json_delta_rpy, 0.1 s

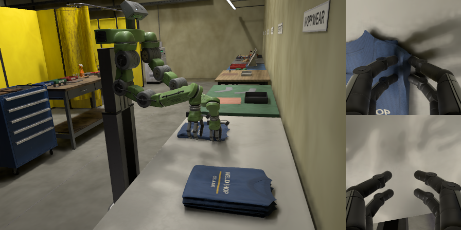R 491 -271 926, 0 0 -100, -24 -97 0, 37, tips 19 -27 147, 18 27 147, -18 27 147, -18 -27 147. L 576 -28 819, 4 26 -97, -14 -96 -26, 16, tips 19 15 147, 18 -17 147, -18 -17 147, -18 17 146. Base. Camera 764 -1614 1448, -27 92 -28, 96 27 -5

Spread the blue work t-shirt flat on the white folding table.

{"left": {"position": {"x": 0.2, "y": 0.6, "z": 0.3}, "grip": 0.06, "thumb": {"thumb_x": 0.0, "thumb_y": -1.5, "thumb_z": 0.0}, "index": {"index_x": 0.0, "index_y": 1.3, "index_z": 0.0}, "middle": {"middle_x": 0.0, "middle_y": 1.2, "middle_z": 0.0}, "ring": {"ring_x": 0.0, "ring_y": -1.9, "ring_z": 0.0}}}
